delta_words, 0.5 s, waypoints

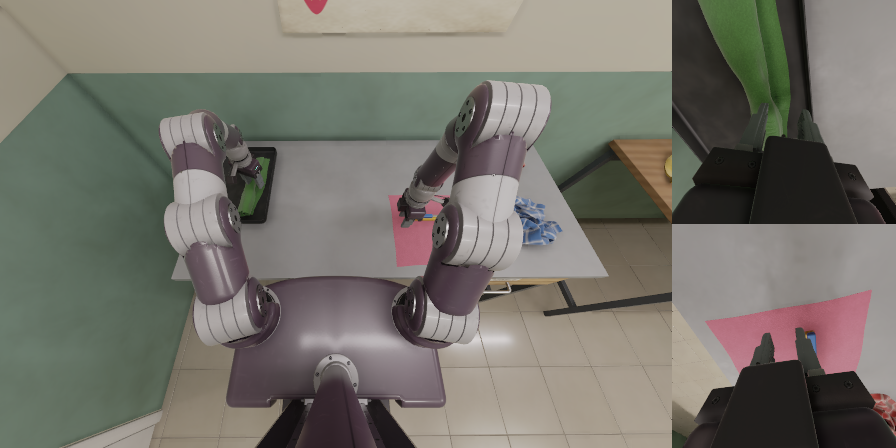R 240 683 379, 0 100 1, 1 -1 100, 33. L -313 690 546, 1 100 5, 93 1 -36, 44. Base. Head 0 62. Camera 1561, 0 88 47, 100 0 0

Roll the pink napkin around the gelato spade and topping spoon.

R right 50 down 12 away 19 tipaway 0 open 3 L right 78 up 5 near 45 tipnear 1 cw 26 tipleft 1 close 4 B500500500
